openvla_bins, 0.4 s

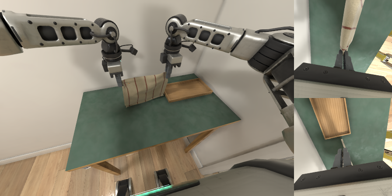R 106 -118 505, 0 67 74, 27 71 -65, 5. L -128 -69 462, 0 67 74, 27 71 -65, 5. Base. Head -12 48. Camera 473, 0 -67 -74

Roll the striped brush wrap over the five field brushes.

121 98 135 128 128 128 14 121 98 135 128 128 128 13 128 128 128 128 128
